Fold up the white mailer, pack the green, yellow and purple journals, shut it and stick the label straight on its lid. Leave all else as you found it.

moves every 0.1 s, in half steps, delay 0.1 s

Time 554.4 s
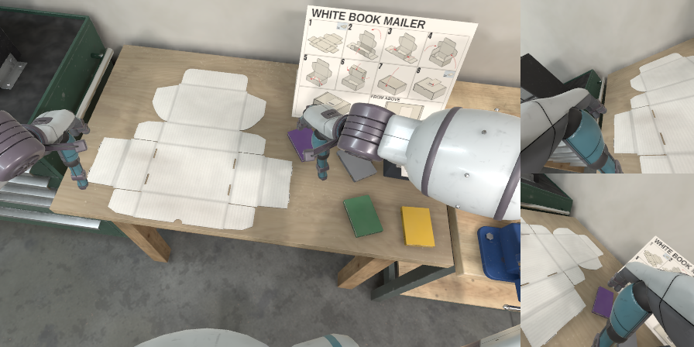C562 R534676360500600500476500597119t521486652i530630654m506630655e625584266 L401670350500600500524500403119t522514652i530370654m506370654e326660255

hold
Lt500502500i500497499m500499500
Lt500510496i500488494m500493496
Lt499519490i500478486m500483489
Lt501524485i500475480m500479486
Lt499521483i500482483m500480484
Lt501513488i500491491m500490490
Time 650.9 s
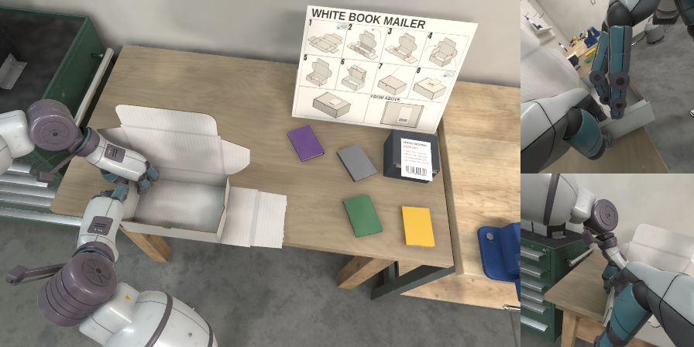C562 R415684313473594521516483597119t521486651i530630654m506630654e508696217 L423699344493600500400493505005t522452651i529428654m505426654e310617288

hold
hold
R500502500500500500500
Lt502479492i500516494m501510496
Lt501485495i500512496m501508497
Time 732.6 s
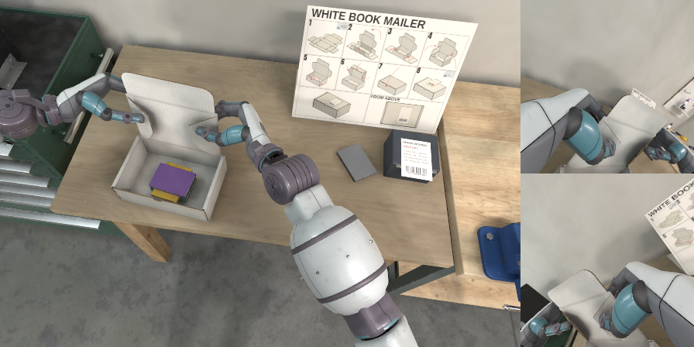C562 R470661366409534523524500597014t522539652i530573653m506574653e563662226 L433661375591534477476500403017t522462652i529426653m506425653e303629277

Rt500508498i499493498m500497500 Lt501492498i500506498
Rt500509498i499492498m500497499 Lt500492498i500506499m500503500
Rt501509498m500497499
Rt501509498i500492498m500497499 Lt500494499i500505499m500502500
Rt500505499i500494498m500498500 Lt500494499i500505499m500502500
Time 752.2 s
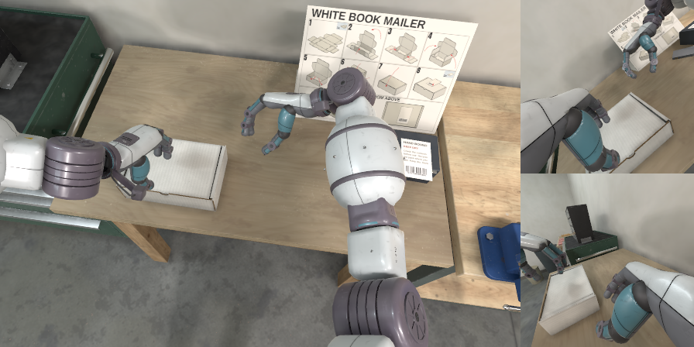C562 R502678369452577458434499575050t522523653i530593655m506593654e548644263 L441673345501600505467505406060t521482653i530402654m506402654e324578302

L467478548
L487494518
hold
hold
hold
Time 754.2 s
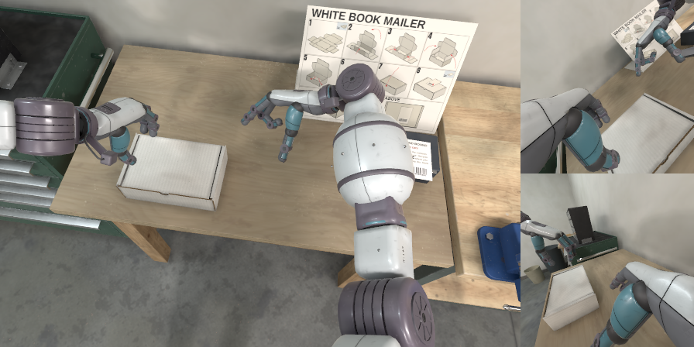C562 R504677369452576457433500574084t522488652i522628653m509555596e549643263 L433668356501600503461503408060t521482653i530402654m506402654e318572298

Rm500499497
hold
Rt500503501i500497501
R522494485507506503500t500509501i499489502 L499500504500510500500t500496500i500504500m500504500
R557484463518516509500t500512501i499486502e564532417 L498500510500526500500t500495500i500505500m500505500
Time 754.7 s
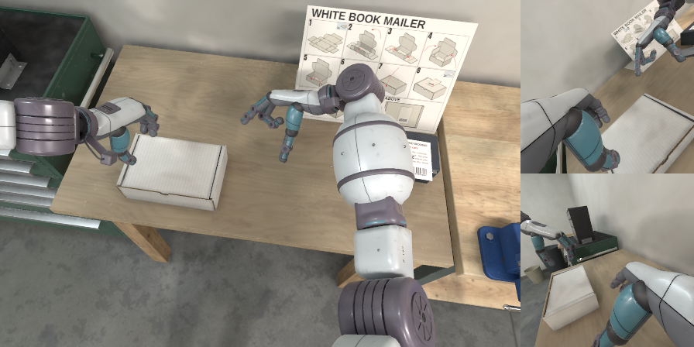C562 R505677368451577459434498575080t522490653i522625654m509554593e551644261 L433668356501600503458503409059t521482653i530402654m506403654e318572298

R585478445526522514500t500512500i500486501e583542382 L496500515500534500500t500495500
R592474438529522518500t500511500i500489500e574542375 L498498514502536498500t500496500i500504500m500505500
R590476438529522518500t500510500i500489500e560540376 L494500517502536498500t500496500i500504500m500505500
R586478442527524518500t500511500i500489500e550536379 L493500519500538498500t500496500i500504500m500505500
R583480445527524516500t500511500i500489500 L491500522500538498500t500496500i500504500m500505500
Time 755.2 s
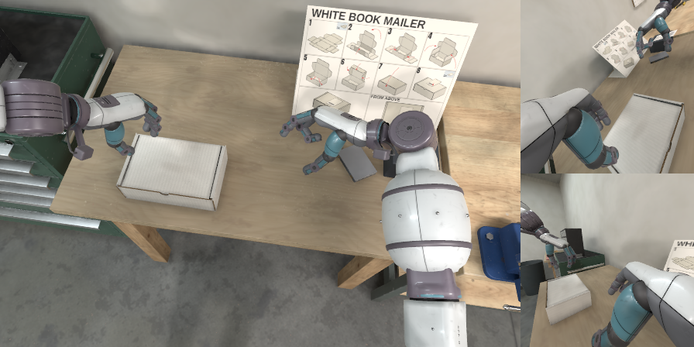C562 R525671355437576487450473583054t522507653i521606655m509554593e567652235 L432668360503600504433505426045t522475653i530409654m506410654e316569297

R583482445528524514500t500511500i500489500 L493500521500536498500t500496500i500504500m500505500e502494500
R583486447528524510500t499511500i500489500 L495500519500536498500t500495500i500504500m500505500e494520499
R578488454525526506500t500510500i501489500 L494500517500536498500t500495500i500504500m500505500e490542500
R571494459525528502500t500509500i501489500 L494502517500536500500t500495500i500504500m500505500e488556500
R569496463524528498500t500509500i501489500 L493504517500536500500t499495500i500504500m500505500e492560501
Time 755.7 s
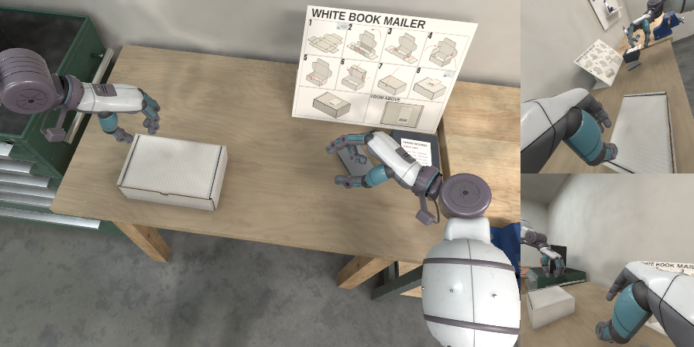C562 R546667344431570521473449582028t521523653i522589655m509554593e574660206 L431668365505600503412506452032t522469654i530415654m506418654e316570297

R566500468523530494500t500509500i501495500 L496502513502528498500t499495500i500504500m500505500e496546501
R565502472523532492500t500510500i501496500 L499500506502514498500t500495500i500504500m500505500
R561506473521532491500t500501500i500496500m500500499 Lt500495500i500504500m500505500
R557508475521532489500t500499500i500499500m499500500 Lt500495500i500504500m500505500
R554508480520532487500t500501500i500499500 Lt500495500i500504500m500505500
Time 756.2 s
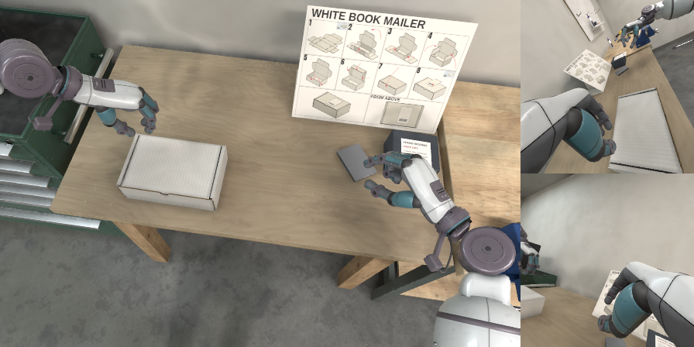C562 R563667337446566553491434574013t521533653i523579655m509554592e572666184 L430668367507600503406507467017t521461654i530422654m506426654e315579297

R550510484518532485500t500502500i500499500 Lt500495500i500504500m500505500
R549510487516532485500t500505499i500495499m501500497e469528456 Lt500495500i500504500m500505500
R547512487516532485500t500502500i500501500m501500500e464530463 Lt500495500i500504500m500505500
R546512485518532485500t500502500i500502500e453538471 L500500500t500495500i500504500m500504500
R549512487518532485500 Lt500494500i500505500m500503500
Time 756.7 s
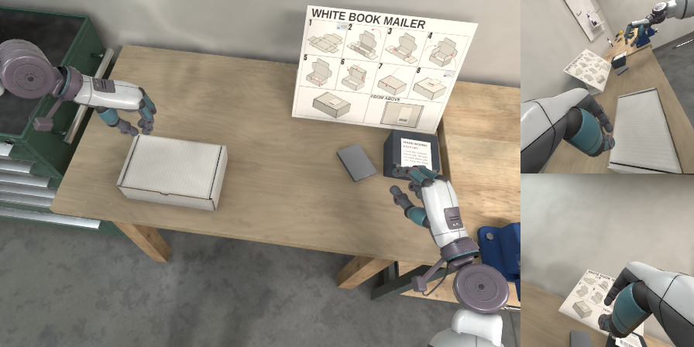C562 R578669334473561575502423564010t521536653i524578655m509554592e563674172 L430669367506600503406507467003t522454654i530428654m506434655e315580297

R547516487516534485500 Li500505500
R547518489516534485500 Li500505500
R547528493516532485500 Lt500498499i500501500
R548546499516532485500 Lt500495498i500502499m500501499
R540572508514528488500
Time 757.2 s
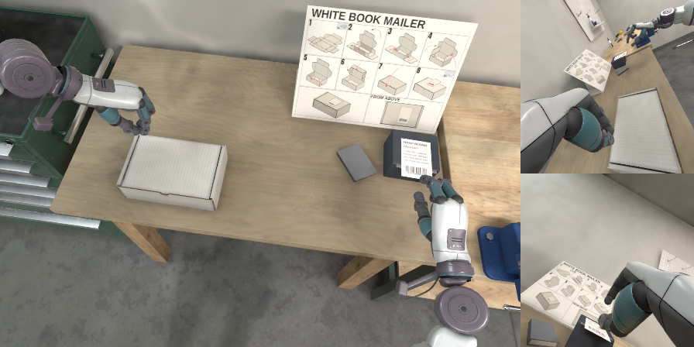C562 R592674332505550587508413549010t521537653i523580655m509554593e545687171 L430668367506600503406507467000t522449653i530432655m506436654e315579297

R525596520509518493500 Lt500495499i500503499
R510584523 Lt500497499i500502499
R502542514500504498500
Re500498500
hold
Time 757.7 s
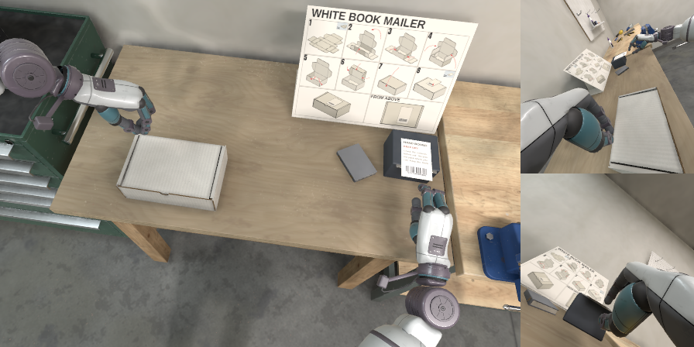C562 R598690336517544588508410543010t521537653i523580655m509554593e520698188 L430669367506600503406507467000t521448653i530432654m506436654e315579297

hold
R500502500
hold
hold
R500498502 L500498502
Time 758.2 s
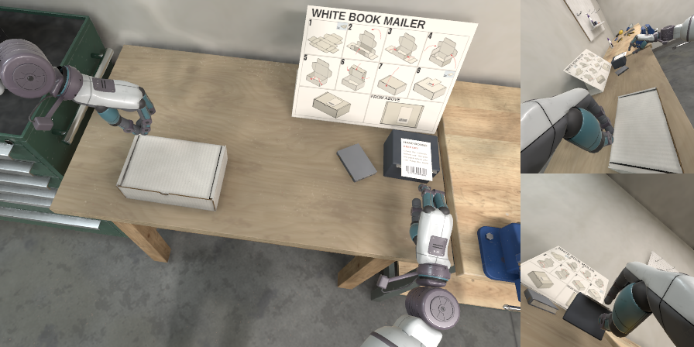C562 R598690336517544588508410543010t521537653i523580655m509554593e520698188 L430669367506600503406507467000t521448653i530432654m506436654e315579297

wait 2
R500500500
hold
R500500502
R502500516
R505498532
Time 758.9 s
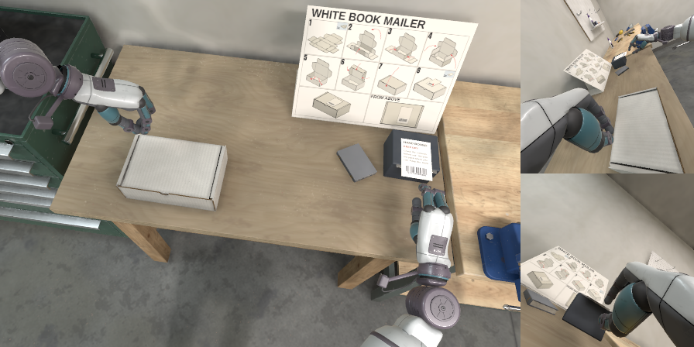C562 R598690336517544588508410543010t521537653i523580655m509554593e521698189 L430668367506600503406507467000t521448653i530432654m506436654e315579297

R504500540
R504500540500498500500
R504500538
R505496536 L500498500
R503500522
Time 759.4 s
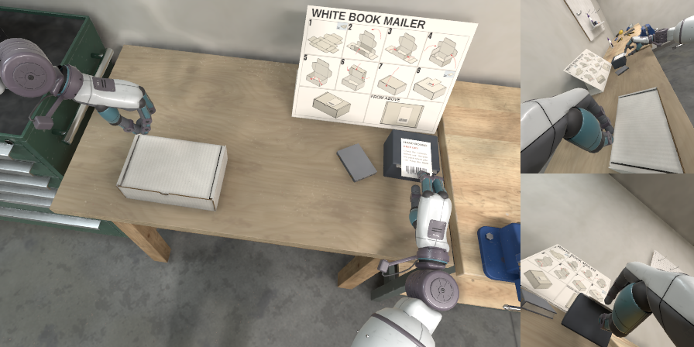C562 R599689346516544589508410543010t521537653i523580655m509554593e522696197 L430669367506600503406507467000t521448653i530432654m506436654e315579297

hold
hold
Rt500501500i500499500
Rt500504500i500496500
Rt500504500
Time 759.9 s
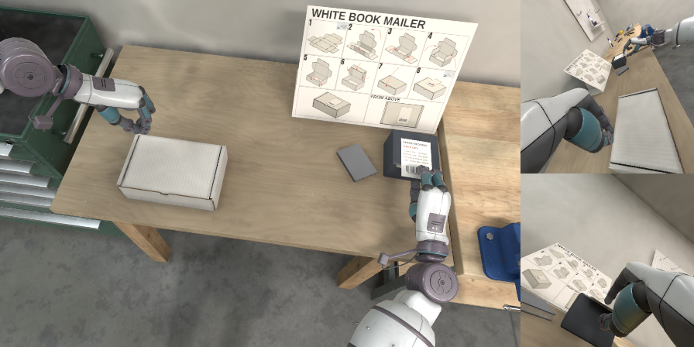C562 R600689348516544588508410543010t521537653i523580655m509554593e523696200 L430668367506600503406507467000t521448653i530432654m506436654e315579297

Rt500504500i501496500
Rt500504500i501496500
Rt500504500i501496500
Rt500504500i500501500
Rt499504500i499501500
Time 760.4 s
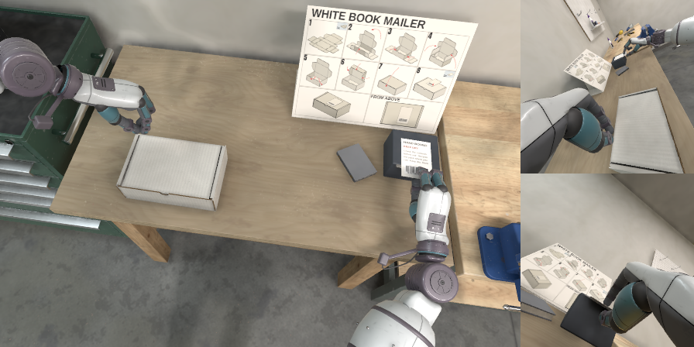C562 R600689348516544588508410543000t522544653i524574655m509554593e523696200 L430668367506600503406507467000t521448653i530432654m506436654e315579297

Rt499504500
Rt500504500
Rt500504500
Rt500504500
Rt500502499i501495499m500500499
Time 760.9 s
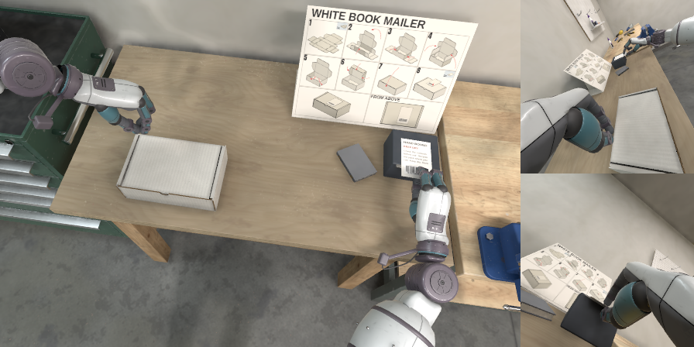C562 R599689348516544588508410543000t521549653i524576655m509554593e523696200 L430668367506600503406507467000t521448653i530432654m506436654e315579297

Rt500503499i501493499m500500496
hold
Rm500500496
Rm500500496
Rm500500496
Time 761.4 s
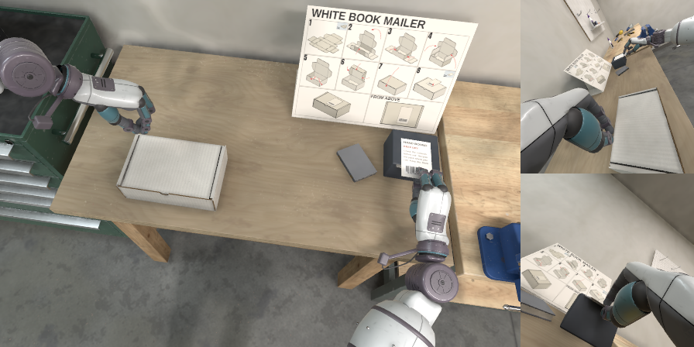C562 R599689348516544588508410543000t521551653i524573655m509554588e523696200 L430668367506600503406507467000t521448653i530432654m506436654e315579297

Ri501495498m500500496
Re507500493
Re518498485
Rt501502499e525494480
R500500502e529492477
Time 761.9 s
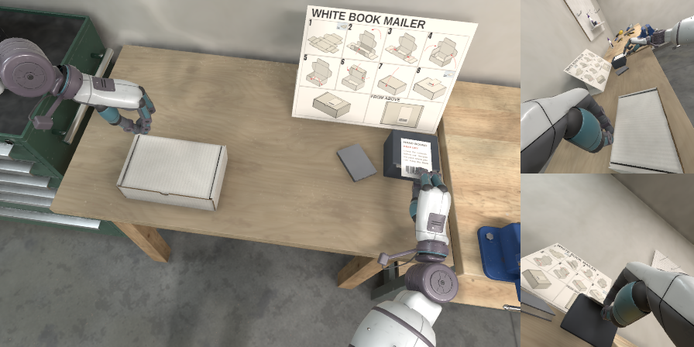C562 R599689348516544588508410543000t521552653i524573655m509554583e526695198 L430668367506600503406507467000t521448653i530432654m506436654e315579297

R500488500e524494482
R498468498e522494483
R497440494i500497499e536488470
R496418486e560478453
R481420479502500502500e563476438
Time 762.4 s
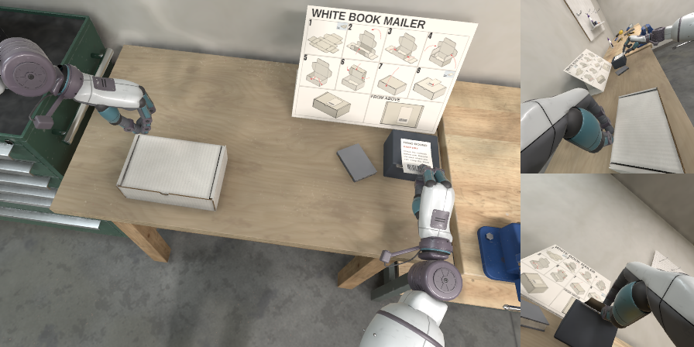C562 R599683349516544588508410543000t522552652i525570654m509554583e532693193 L430668368506600503406507467000t521448653i530432654m506436654e315579297

R454428479e558474430
R424450479505500503500i500499500e538480431
R402470483507500503500
R390488484507500505500
R388490485507500505500
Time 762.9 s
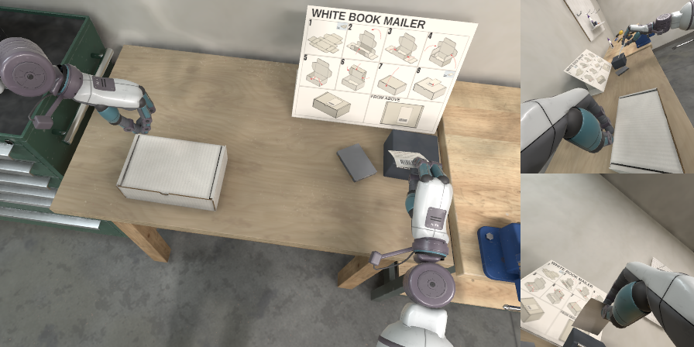C562 R585668342516543589511410541000t522552652i524570654m509554583e546687175 L430668367506600503406507467000t521448653i530432654m506436654e315579297

R390488484507500505500e497498466
R390490484507498505500e482508476
R388494485505498505500e471516482
R388494485505500505500e461520486 L500502500
R390492484505500503500e452524489
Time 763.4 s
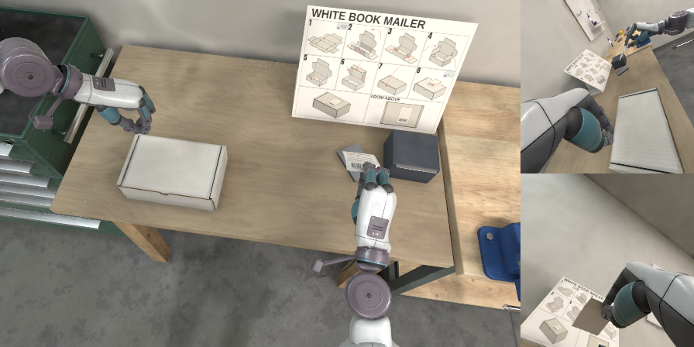C562 R555665338514539591516408536000t522552652i524570654m509554583e545686166 L430668367506600503406507467000t521448653i530432654m506436654e315579297

R390492484507500503500e444528492
R390494484505500505500e438530493
R390494484505500505500e432530494
R391494488505498505500e427528499
R390500493505498503500
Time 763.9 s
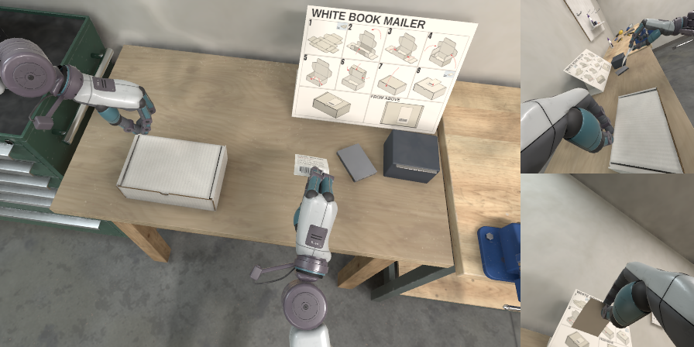C562 R525663333513535593520407532000t522552652i524570654m509554583e530694163 L430668367506600503406507467000t521448653i530432654m506436654e315579297

R389500499505500503500
R390504507
R391506515
R392508520502498502500e452514534
R392510524e477510546
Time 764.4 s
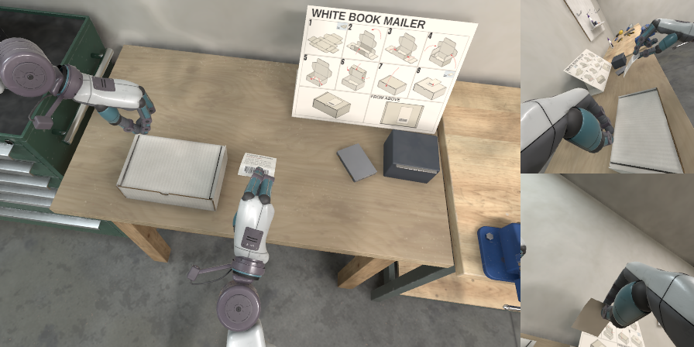C562 R496663334513533594522407529000t522552652i524570654m509554583e510700167 L430668367506600503406507467000t521448653i530432654m506436654e315579297

R393512526e499504557
R393514528e506502566
R393510530e499500571
R395518528e497500571
R401522525e499496575
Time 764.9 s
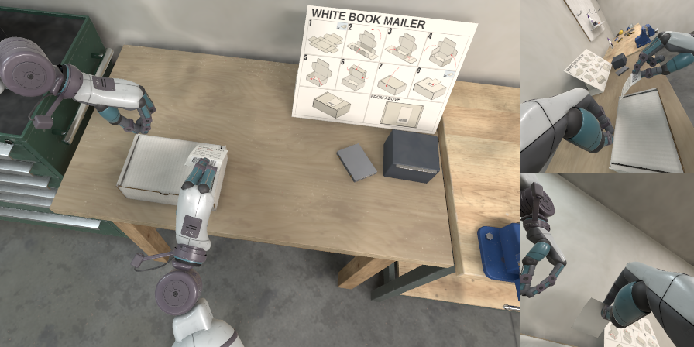C562 R464666341512531594523407528000t522552652i524570654m509554583e506702186 L431668367506600503406507467000t521448653i530432654m506436654e315579297

R426532519t500502499e505494560
R462542514e505496530
R489550506e503498508
R498550502e504500499
R500536502e504500499
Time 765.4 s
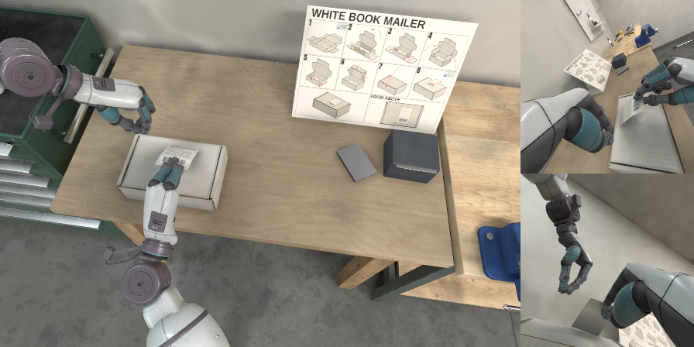C562 R451677345512531594522407528000t522552652i524570654m509554583e507701194 L430668367506600503406507467000t521448653i530432654m506436654e315579297

R500518500498500500500e502500500
hold
hold
hold
hold
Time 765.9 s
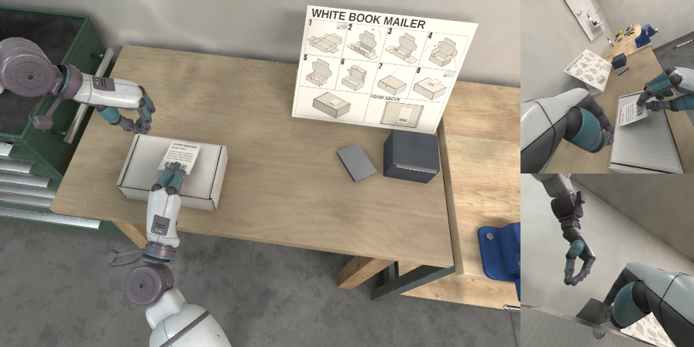C562 R451680345512532594522407529000t522552652i524570654m509554583e507701194 L430668367506600503406507467000t521448653i530432654m506436654e315579297

hold
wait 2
R501500492500494500500t501502500 L542518494
R504500487500490500500 L585538487e564502537
R507502491500492500500 L606550482e582502546
L599546487e579502541
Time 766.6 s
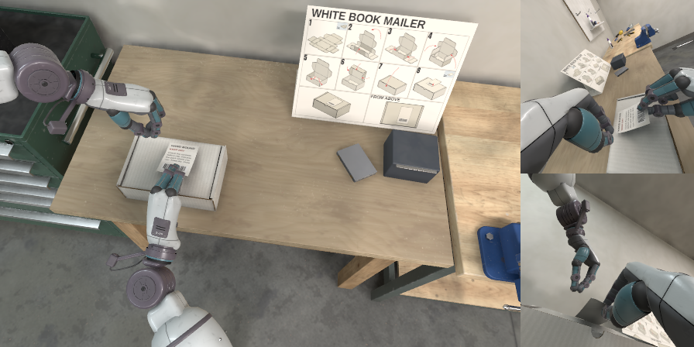C562 R451680343508532594521407530000t522553652i524571654m509554583e511700192 L441674365507600502406507467000t521448653i530432654m506436654e326580303

Ri500499500 L565558490e559518529
L528562496e537526515
L504554497e517528505
L498536498e507520503
R500504498 L500532498e505518503
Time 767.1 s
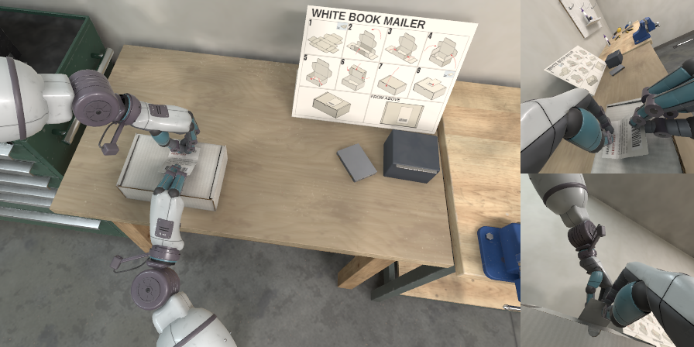C562 R451680344507532594521407530000t522552652i524571655m509554583e511700193 L453685364507600503406507467000t522447652i530432654m506436654e335584307

Rt501503499 L500532498t500497500i500503499m500501500e503516504
Le502514502
hold
Lt501498499
hold
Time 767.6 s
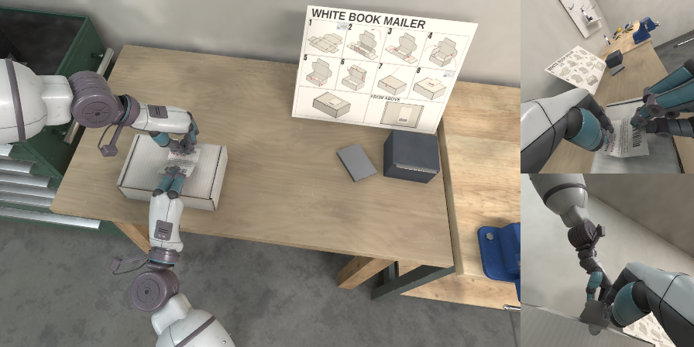C562 R451680343507532594521407530000t522552652i524571654m509554583e511700192 L453685364506600503406507467000t521445653i530431655m505436654e335584307

R503496506t500501500
R503494506t500499500i500499500
R503492506i500501500
R501492506t500499500
R501492506i500502500
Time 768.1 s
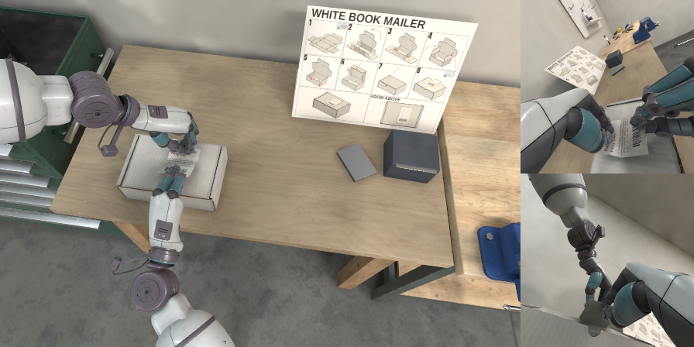C562 R451680343507532594521407530000t522550653i524571654m509554583e511700192 L453685364506600503406507467000t520446652i530431654m506436654e335584307

R501494504t500500499i499502500
R502496502t500496499i499505500m500500501
R502498500t500491499i499506500m500499504
R500498498t501491499m500498505
R499500496t501493500i500501501m500498505
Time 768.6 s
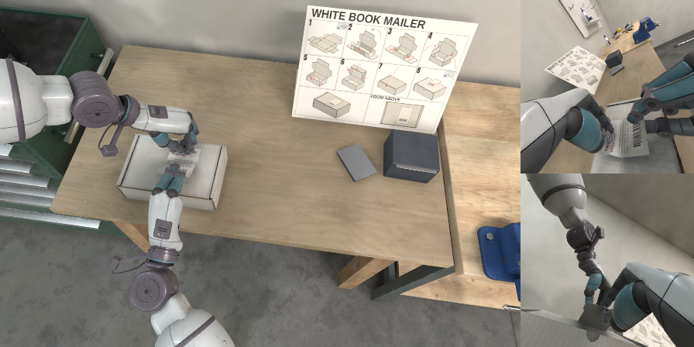C562 R451678343507532594521407530005t520540653i524576654m509554586e511700192 L453685364506600503406507467000t521446652i530431654m506436654e335584307

R499500496t502497500m500500503
R499500496t502501500i500499500m500500503
R499500494t501504500m500501502
R499500494t501505500m500501502
R499498494t501506499
